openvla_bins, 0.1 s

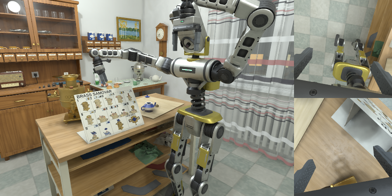R -305 -120 1263, 30 91 28, 9 26 -96, 110. L 167 -218 762, 1 96 27, -60 -21 77, 110. Base. Camera 524, -1 -96 -27

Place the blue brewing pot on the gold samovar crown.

128 128 128 128 128 128 255 128 128 128 128 128 128 255 112 128 127
